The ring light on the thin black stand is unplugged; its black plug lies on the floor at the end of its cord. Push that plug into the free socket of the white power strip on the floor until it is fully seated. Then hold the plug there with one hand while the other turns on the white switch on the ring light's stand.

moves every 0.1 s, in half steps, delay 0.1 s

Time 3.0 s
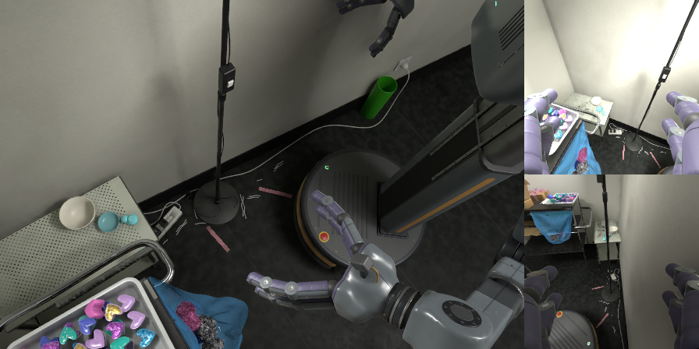C568 R598739465426552458450499587151t522413676i522587676m478587676r478413676e722667424 L530666284429547553561502579151t522588676i522412676m478412676r478588676e657694285

hold
R503496499496500503500 L494506508
R504490497493498505500 L483516521500502500500
R504480497484496510500 L467528540501506498500
R506470496475496515500 L452542557503508499500
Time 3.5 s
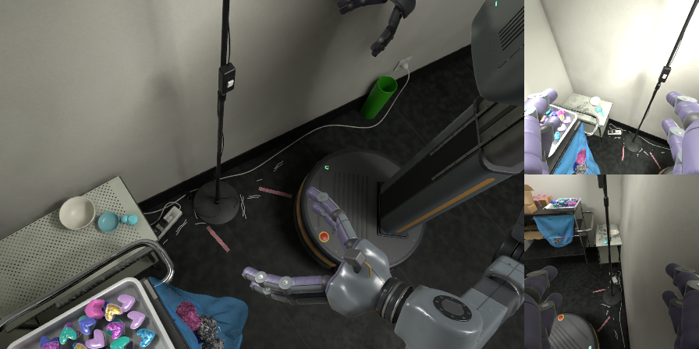C568 R598737464425548455449501586151t522413676i522587676m478587676r478413676e722667424 L528669287430547554562501579151t522588676i522412676m478412676r478588676e657694286

R506466492472494517500 L443550568503510499500
R502468487469494518500 L441552571503508499500
R495470482468494516500 L441552571503508499500e464512516
R491474478469492514500 L443552572501508498500e459512516
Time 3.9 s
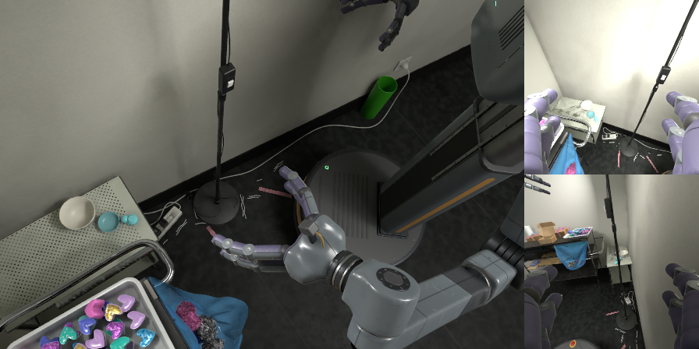C568 R599729462422528444445513583151t522413676i522587676m478587676r478413676e721669426 L515680302435546560567499574151t522588676i522412676m478412676r478588676e651696287

R479480470469490509500 L442550574502506496500e458510513
R466488461468490502500 L442550574502506496500e457510515
R450498451469490496500 L442550574500504496500e455510518
R439510443471490490500 L442550574500502496500e455508520
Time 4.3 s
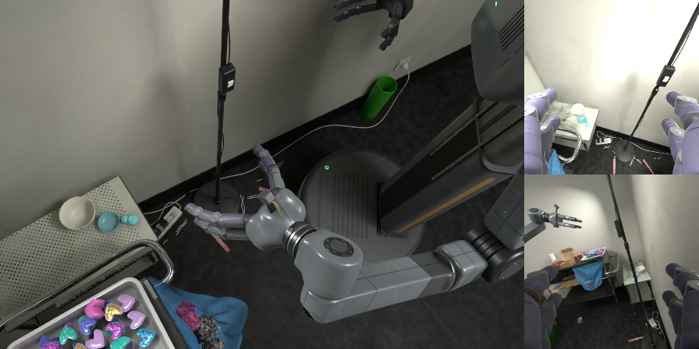C568 R593725454425510434439530574151t522413676i522587676m478587676r478413676e718675430 L503691318439547564571496570151t522588676i522412676m478412676r478588676e642698290

R430518439478490485500 L441548576500502496500e452508521
R422522436483492481500 L443548577498502495500e450506525
R419526438489494477500 L443546577496500494500e449504527
R417526442493496477500 L445546578496498494500e449504531
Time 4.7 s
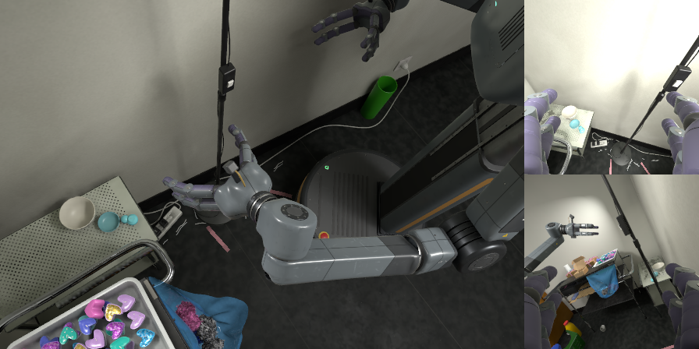C568 R575730438432508427440551562151t522413676i522587676m478587676r478413676e709685437 L488703337443551565572494569151t522588676i522412676m478412676r478588676e627700296

R415522445496500476500 L445546580495496493500e448502533
R413518446501502476500 L445544580494496495500e446500534
R411508450503508479500 L444542579492498494500e444496537
R410496456508512484500 L444542579489496495500e443494539
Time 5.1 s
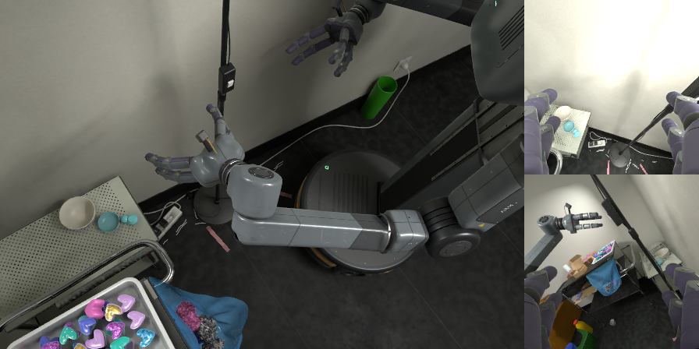C568 R558734427434516427448560561151t522413676i522587676m478587676r478413676e702691440 L478712353445556562571493570151t522588676i522412676m478412676r478588676e619700301

R414478467512518490500 L445542580489496495500e442492541
R421460479515522496500 L445542580488496497500e442488545
R435444491515524505500 L447538577488498497500e443484548
R451438501514524511500 L452536572488498497500
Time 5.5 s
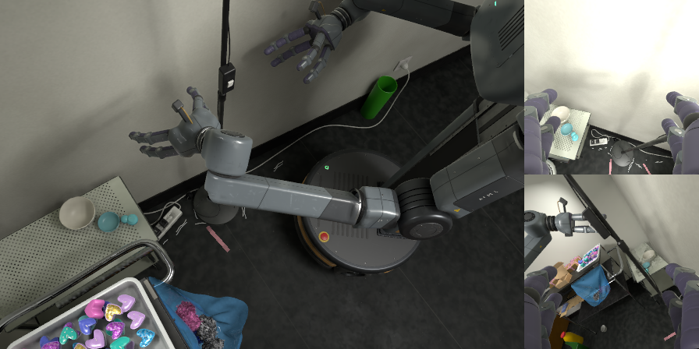C568 R539728421426526438460558571151t522413676i522587676m478587676r478413676e693696437 L465722370446563556570496572151t522588676i522412676m478412676r478588676e606698310

R468448507513520511500 L461528557490498497500
R481464506509514509500e504494482 L475518537494498499500
R492480503e507496499 L489508519497498501500
R499492502501502503500e504498502 L497502507
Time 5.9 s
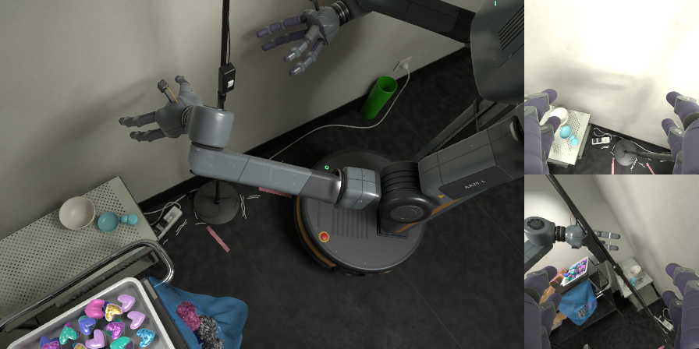C568 R532718422417525450466549580151t522413676i522587676m478587676r478413676e693695430 L458728381446567551569500572151t522588676i522412676m478412676r478588676e595694319

R502498501e503500499
Re503500499
hold
hold
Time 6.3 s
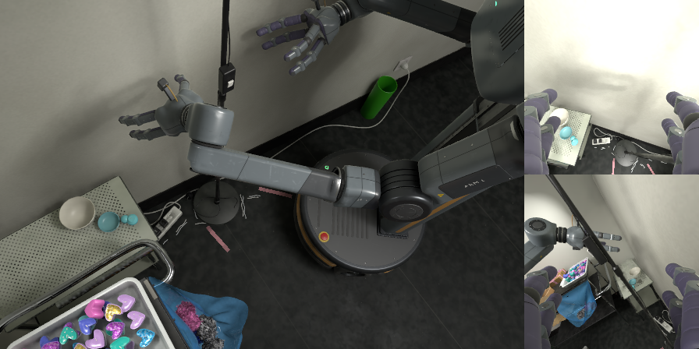C568 R533718422417524450466549581151t522413676i522587676m478587676r478413676e693695430 L458728381446567551569500573151t522588676i522412676m478412676r478588676e595694319

hold
Le495496487
Le489488463
Le483480447
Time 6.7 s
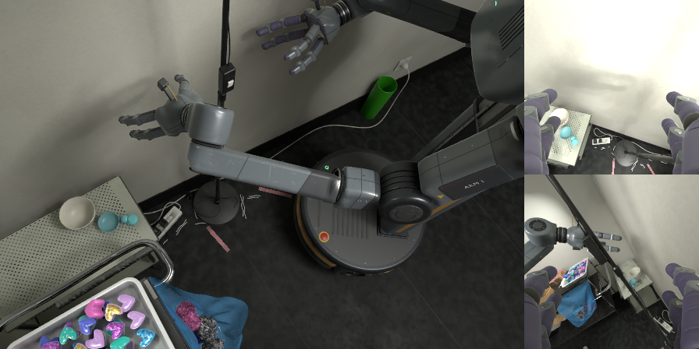C568 R533718423417524450466549580151t522413676i522587676m478587676r478413676e693695430 L458728381446567551569500573151t522588676i522412676m478412676r478588676e595694318

L501500498e482476445
Le481472448
Le479470452
Le480468455
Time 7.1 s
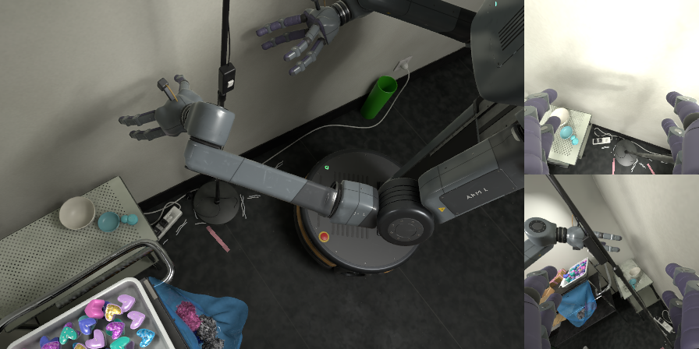C568 R533718422417524450466549581151t522413676i522587676m478587676r478413676e693695430 L458728381446567551568500573151t522588676i522412676m478412676r478588676e591689306

Le478466458
Le479464461
Le479464465
Le478462467
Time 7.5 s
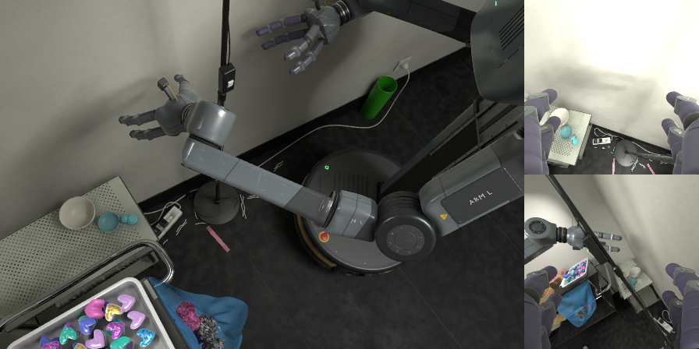C568 R533718422417524450466549580151t522413676i522587676m478587676r478413676e693695430 L458728381446567551568500573151t522588676i522412676m478412676r478588676e585679295

Le479462470
Le479462474
Le478460476
Le479460479
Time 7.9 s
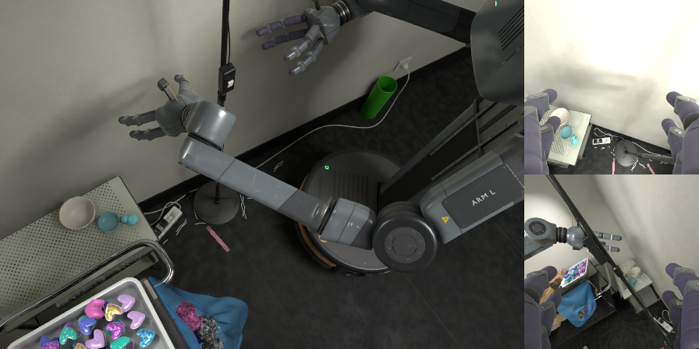C568 R533718422417524450466549581151t522413676i522587676m478587676r478413676e693695430 L458728381446567551568500573151t522588676i522412676m478412676r478588676e581670289

Le479460483
Le480460486
Le479460488
Le480460490
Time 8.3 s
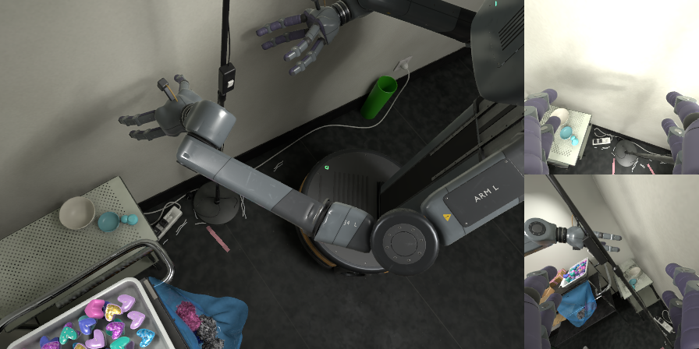C568 R533718422417524450466549581151t522413676i522587676m478587676r478413676e693695430 L458728381446567551569500573151t522588676i522412676m478412676r478588676e577664286

Le482460491
Le481462493
Le482462496
Le483462498
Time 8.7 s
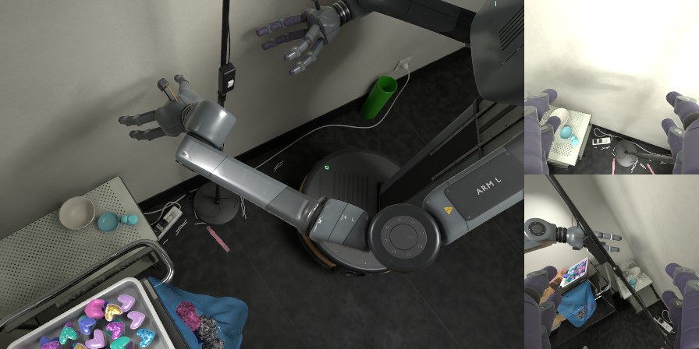C568 R533718422417524450466549581151t522413676i522587676m478587676r478413676e693695430 L458728381446567551569500573151t522588676i522412676m478412676r478588676e573655284

Le482462500
Le484464501
Le486466502
Le485466504
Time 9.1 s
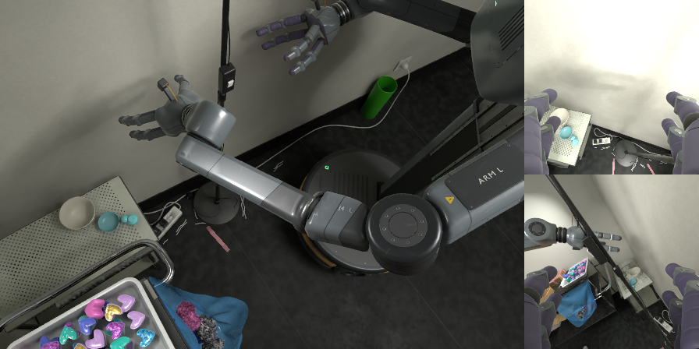C568 R533718422417524450466549581151t522413676i522587676m478587676r478413676e693695430 L458728381446567551569500573151t522588676i522412676m478412676r478588676e570646284

Le487468505
Le485468508
Le488470507
Le487474509
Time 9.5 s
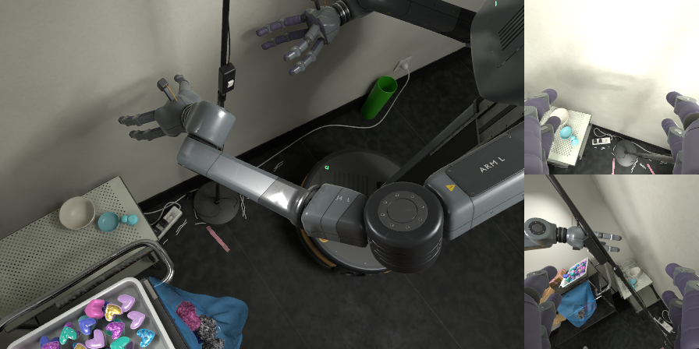C568 R533718422417524450466549581151t522413676i522587676m478587676r478413676e693695430 L458728381446567551569500573151t522588676i522412676m478412676r478588676e566637285

Le489476508
L500500500
hold
hold
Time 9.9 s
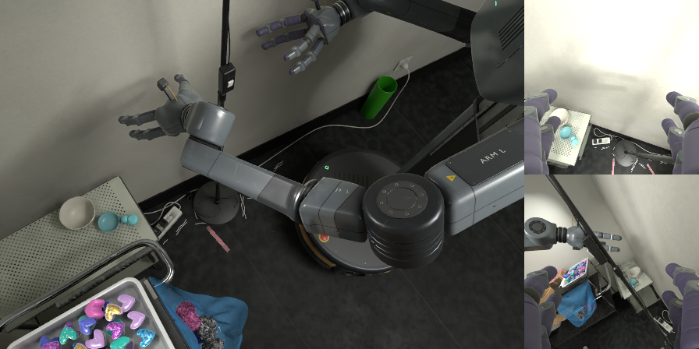C568 R533718422417524450466549580151t522413676i522587676m478587676r478413676e693695430 L458728381446567551569500573151t522588676i522412676m478412676r478588676e565634286

hold
Lt500495500i500502500m500502500r500498500
Lm500516505r500484505
Lt500496500i500502500m500516505r500484505
Li500503500m500516504r500484504
Li500503500m500516503r500484503
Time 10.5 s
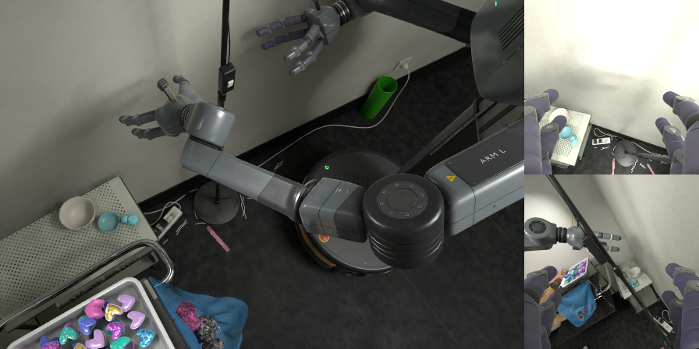C568 R533718422417524450466549581151t522413676i522587676m478587676r478413676e693695430 L458728381446567551569500573149t522583676i522415676m478424680r478576680e565635286

Li500503500m500513502r500487502
Li500501500m500511501r500489501
Lm500507500r500493500
Lm500506500r500495500
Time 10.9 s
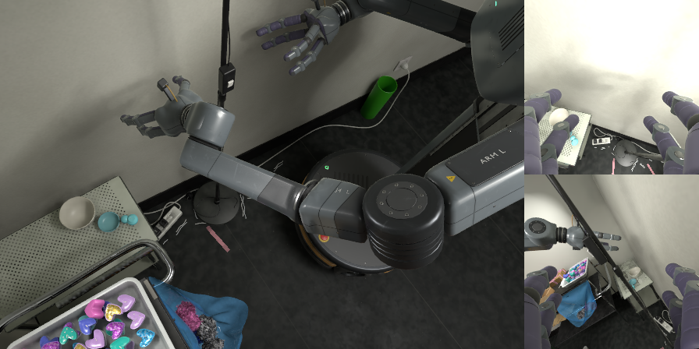C568 R533718422417524450466549581151t522413676i522587676m478587676r478413676e693695430 L458728381446567551569500573144t522582676i522418676m478441682r478559682e565635286

Lm500505499r500495499
Lm500505499r500495499
Lt500501500m500504499r500496499
Rt500504500i500499499m500500499r500500499 Lt500502500m500504499r500495499
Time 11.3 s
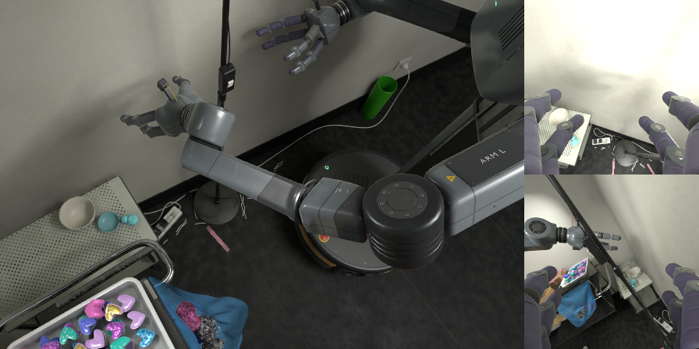C568 R533718422417524450466549581151t522413676i522587676m478587676r478413676e693695430 L458728381446567551569500573145t522582676i522418676m478449681r478551681e565635286

Rm500490503r500510503 Lm500504499r500495499
Rt500505500i500498500m500484505r500516505 Lt500501500m500504499r500496499
Rt500502500i500496500m500484504r500516504 Lt500501500m500504499r500496499
Rt500501500m500484504r500516504 Lm500504498r500496498
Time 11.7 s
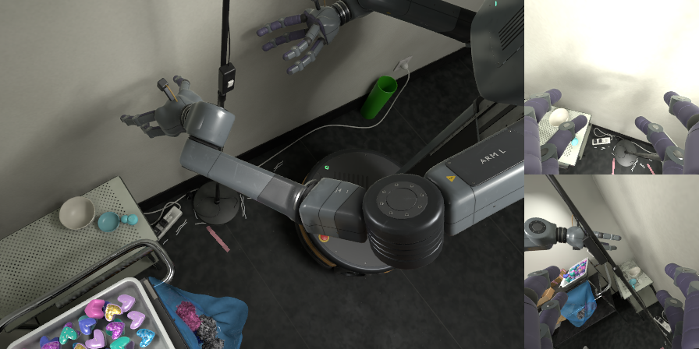C568 R533718422417524450466549581149t522418676i522585676m478576679r478424679e693695430 L458728381446567551569500573147t522584676i522418676m478453680r478546680e565635286

Rm500485502r500515502 Lm500504498r500496498
Rm500487501r500513501 Lm500504498r500496498
Rm500491500r500509500 Lm500505498r500496498
Rm500493500r500507500 Lt500501500m500505498r500496498
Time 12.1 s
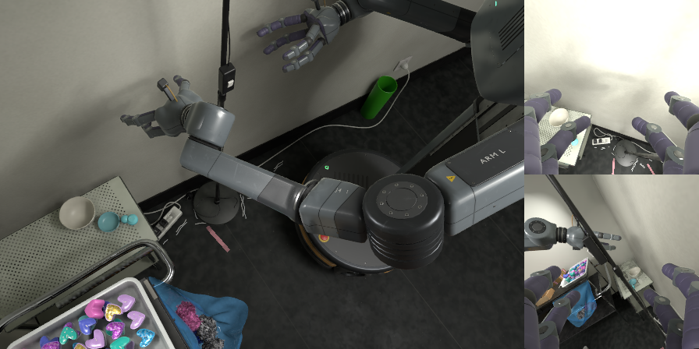C568 R533718422417524450466549581145t522418676i522582676m478558682r478442682e693695430 L458728381446567551569500573147t522585676i522418676m478459678r478541678e565635286

Rm500493499r500507499
Rm500494499r500506499
Rt500499500m500495499r500505499
Rt500498500m500495499r500505499
Rm500495499r500505499 Lt500501500
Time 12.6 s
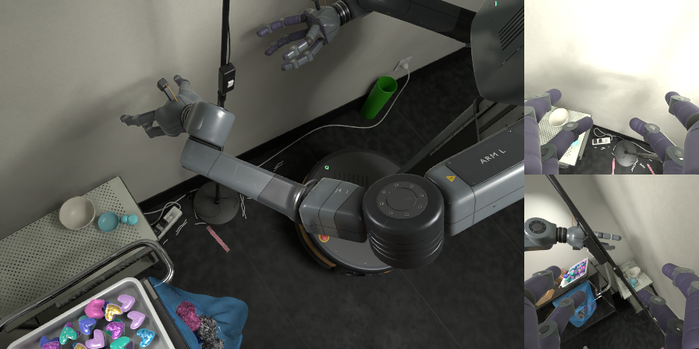C568 R533718422417524450466549581146t522417676i522582676m478548680r478452680e693695430 L458728381446567551569500573149t522586676i522418676m478463676r478537676e565635286

Rt500498499m500495498r500505498
R499500502m500496498r500504498e503502512
R497500501501502498500t500499500m500496498r500504498e506502525
Rm500495498r500505498e507502537
R498500499m500495498r500505498e507502546
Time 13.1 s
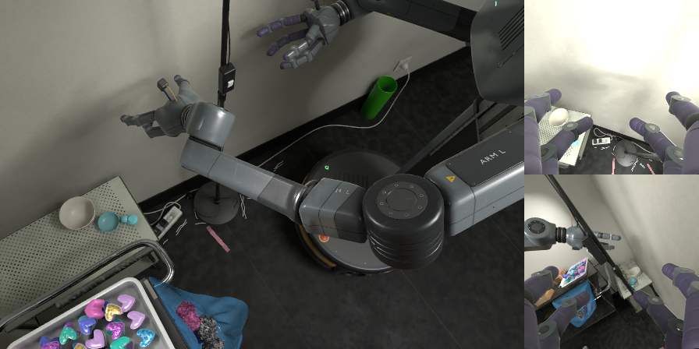C568 R532718422416525451467549581148t522415676i522582676m478541678r478459678e694696435 L458728381446567551569500573150t522587676i522418676m478463676r478537676e565635286

R498500499t500499500e507500554
R498500499502502501500e506498561
R500500496e506496565
R501500494e504494569
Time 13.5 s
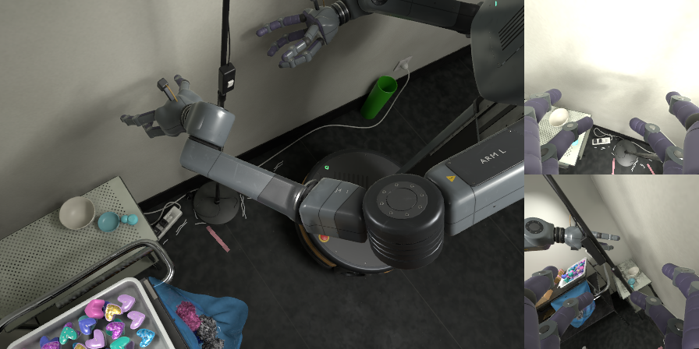C568 R532718422416525452467548581149t522414676i522582676m478538676r478462676e695696444 L458728381446567551569500573150t522587676i522418676m478463676r478537676e565635286

R503498493e503492568
R503500493e500490564
R506500492497498501500t500499500e498488559
R506498492e497488552
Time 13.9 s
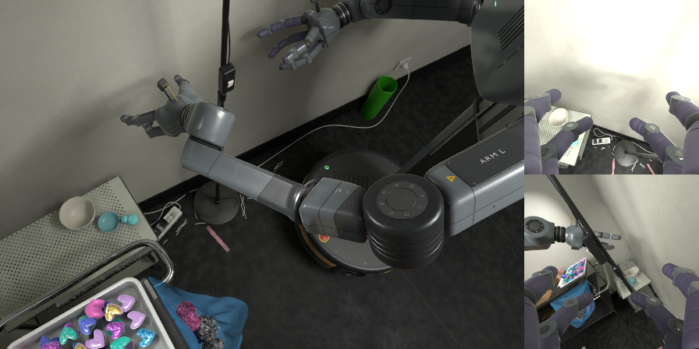C568 R532718421416526452468548582149t522414676i522582676m478537676r478463676e696694459 L458728381446567551569500573150t522587676i522418676m478463676r478537676e565635286

R505500494499498502500e497490543
R504500495e498492532
Re499496520
hold
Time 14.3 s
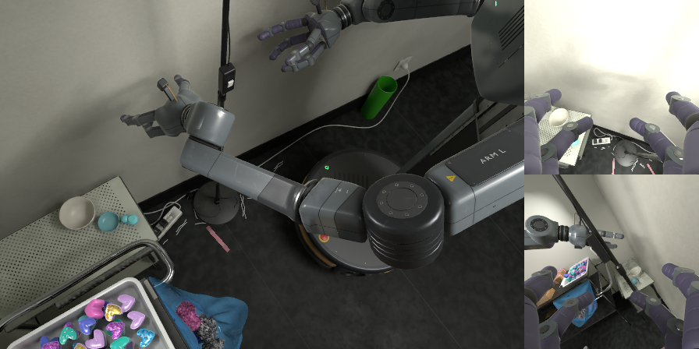C568 R533718419417524450466548581150t522413676i522582676m478537676r478463676e695692469 L458728381446567551569500573150t522587676i522418676m478463676r478537676e565635286

hold
hold
R501502498 L500502500
R501508498e500508500 L500508500e499504502
R500514500e500516500 L500514500e499512502
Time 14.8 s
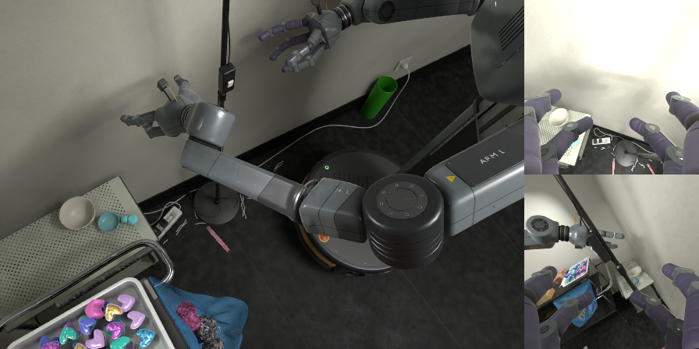C568 R534719419417524450466548581150t522413676i522582676m478537676r478463676e695692469 L458729381446567551569500573150t522587676i522418676m478463676r478537676e565635286

R499520502e500522500 L500520500e500520500
R500526500e500528500 L500526500e500526500
R500534500e500534500 L500534500e500534500
R500538500e500538500 L500538500e500540500
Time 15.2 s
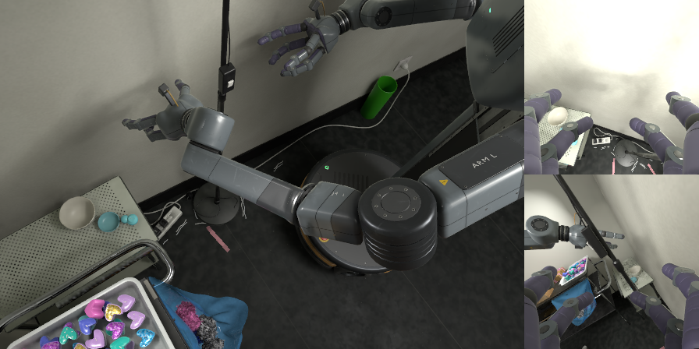C568 R534724419417524450466548581150t522413676i522582676m478537676r478463676e695696469 L458734381446567551569500573150t522587676i522418676m478463676r478537676e565639286

R500542500e499540502 L500542500e500544500
R500550500e498540504 L500548500e502548501
R500550500e498540504 L500550500e501548503
R500542500e499540502 L502544501e500542500
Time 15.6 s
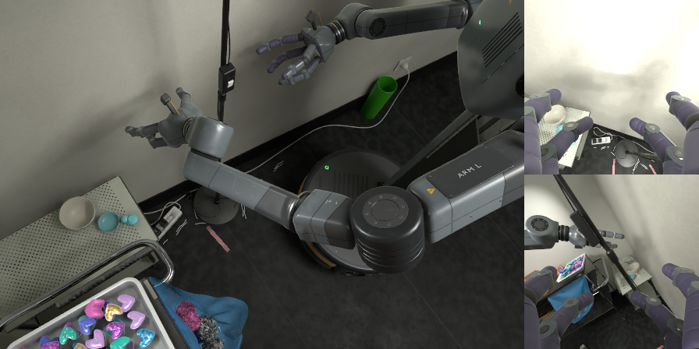C568 R533735419417524450466548581150t522413676i522582676m478537676r478463676e695707470 L457745381446567551569500573150t522587676i522418676m478463676r478537676e565651286

R502540501e500540500 L502540501e500540500
R502540501e500540500 L500538500e500540500
R500540500e500540500 L501540498e500540500
R500536500e500540500 L502538501e500538500
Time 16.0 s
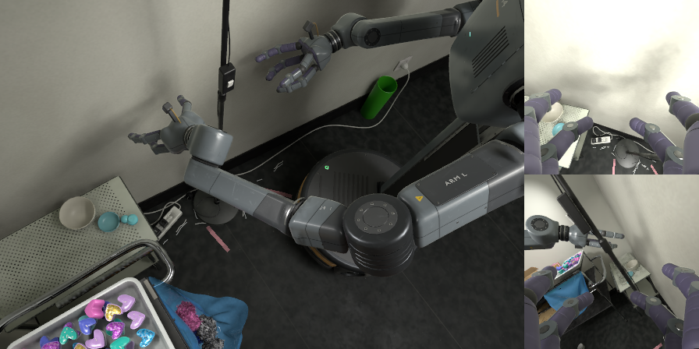C568 R534743419417524450466548581150t522413676i522582676m478537676r478463676e695714470 L458753381446567551569500573150t522587676i522418676m478463676r478537676e565658286

R500538500e501540498 L500538500e500540500
R500542500e500540500 L500542500e500542500
R500540500e500540500 L501540498e500540500
R500536500e500540500 L500538500e500538500
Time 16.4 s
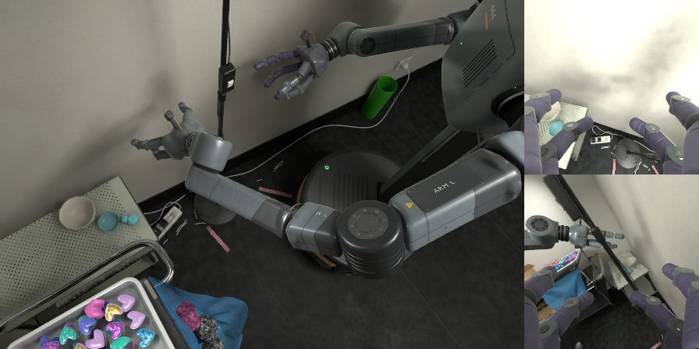C568 R534752419417524450466548581150t522413676i522582676m478537676r478463676e695723470 L458762381446567551569500573150t522587676i522418676m478463676r478537676e565667286

R500540500e500540500 L500540500e500540500
R500542500e500540500 L502542501e500540500
R500538500e500540500 L500538500e500538500
R500536500e500540500 L500536500e500538500
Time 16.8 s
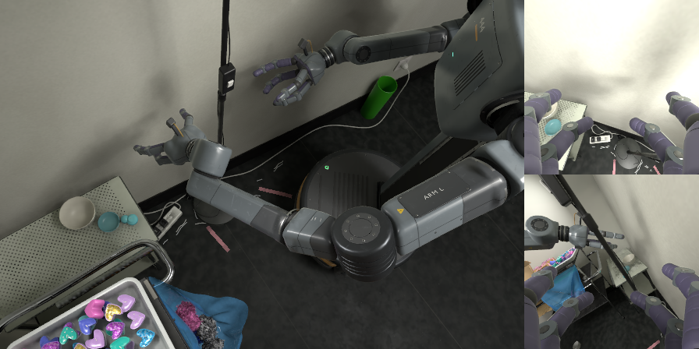C568 R533762419417524450466548581150t522413676i522582676m478537676r478463676e695734470 L458772381446567551569500573150t522587676i522418676m478463676r478537676e565678286

R502538501e501540498 L500538500e500540500
R502542501e500540500 L500542500e500542500
R500542500e500540500 L500542500e500542500
R500540500e500540500 L500540500e500540500
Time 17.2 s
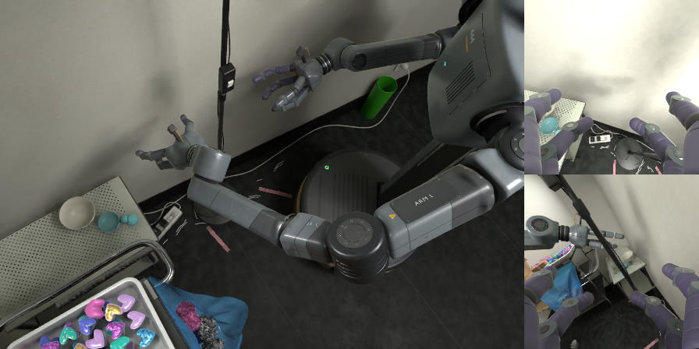C568 R534770419417524450466548581150t522413676i522582676m478537676r478463676e695740470 L458780381446567551569500573150t522587676i522418676m478463676r478537676e565685286

R500538500e500540500 L500538500e500538500
R500538500e500540500 L502538501e500538500
R500536500e500540500 L500536500e500538500
R500540500e500540500 L500540500e500540500
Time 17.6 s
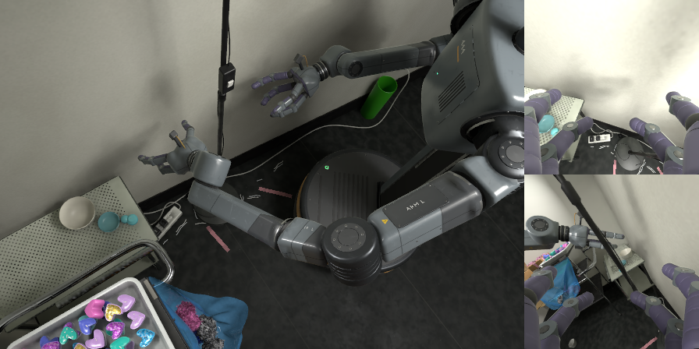C568 R534779419417524450466548581150t522413676i522582676m478537676r478463676e695749470 L458789381446567551569500573150t522587676i522418676m478463676r478537676e565694286

R500540500e501540498 L500540500e500540500
R500542500e500540500 L500542500e500542500
R500538500e500540500 L500538500e500540500
R500538500e500540500 L502540501e500538500
